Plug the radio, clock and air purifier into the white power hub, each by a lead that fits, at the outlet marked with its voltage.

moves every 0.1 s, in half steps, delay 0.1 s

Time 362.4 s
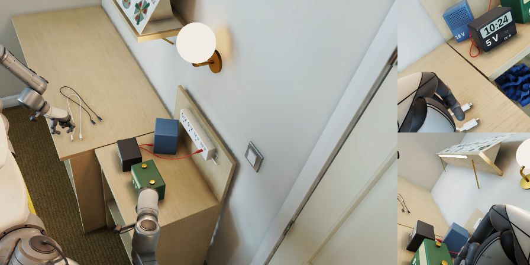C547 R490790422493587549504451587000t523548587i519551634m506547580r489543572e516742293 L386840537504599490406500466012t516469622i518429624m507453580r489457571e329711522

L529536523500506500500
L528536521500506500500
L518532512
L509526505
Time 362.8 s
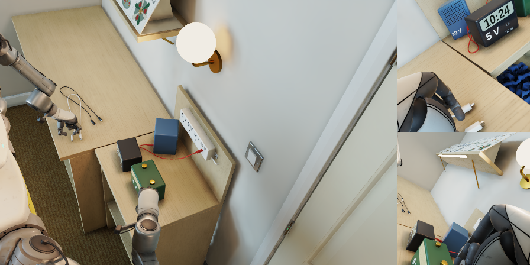C547 R490790422493587549504451587000t523548587i519551634m506547580r489543572e516742293 L392848542503599489405500470012t516469622i518429624m507453580r489457571e338718527

L502524499
L499522498
hold
L499504498
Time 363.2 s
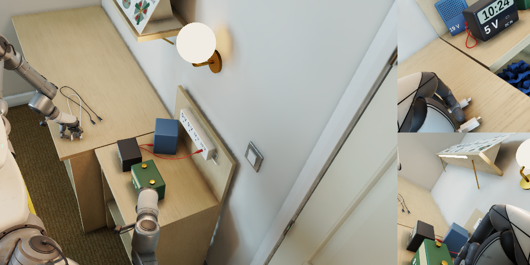C547 R490790422493587549504451587000t523548587i519551634m506547580r489543572e516742293 L393853543503599490405500470012t516469622i518430623m507453580r489457571e341723528

L499504498500500500500
hold
hold
Li500498501
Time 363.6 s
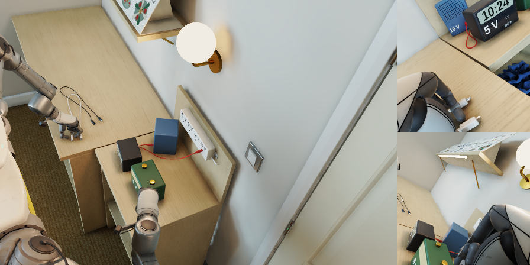C547 R490790422493587549504451587000t523548587i519551634m506547580r489543572e516742293 L393853543504599490405501470011t516469622i518431623m507453580r489457571e340724528

Lt500499500i500500501
Lt500496501i500504501
hold
Lt501496500i501504500
Lt501495500i501505500
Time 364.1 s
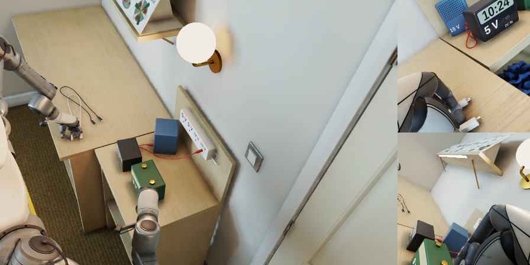C547 R490790422493587549504451587000t523548587i519551634m506547580r489543572e516742293 L393853543504599490405501470007t517466623i518434624m507453580r489457571e340724528

Lt501495500
Lt501495500i500504500
Lt501495500i500504501
Lt501495500i500504501
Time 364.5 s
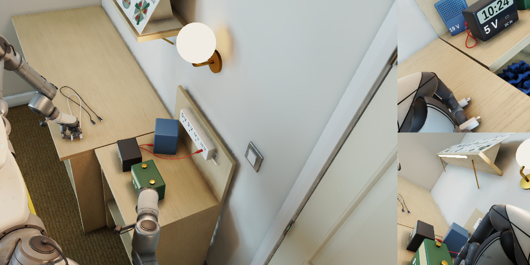C547 R490790422493587549504451587000t523548587i519551634m506547580r489543572e516742293 L393853543504599490405501470000t518461622i519438623m507453580r489457571e341724528

Lt500496499i500503499
L497502499t501488494i502511493m500500498r500500497
Lt502480490i504519488m500500496
Lt502478489i504520487r500500497
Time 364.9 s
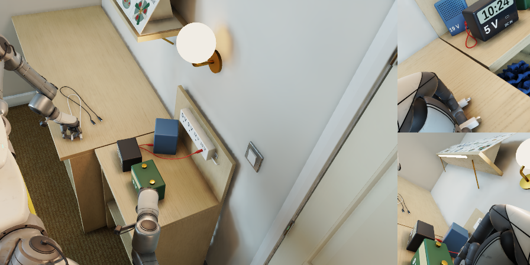C547 R490790422493587549504451587000t523548587i519551634m506547580r489543572e516742293 L393853543504599490405501470000t518459622i519440622m507453579r489456570e341724528

Lt502478490m500500497r500500497
Lt502478490i504520488m500500497r500500497
Lt502478490m500500497r500500497
Lt502478490m500500497r500499497
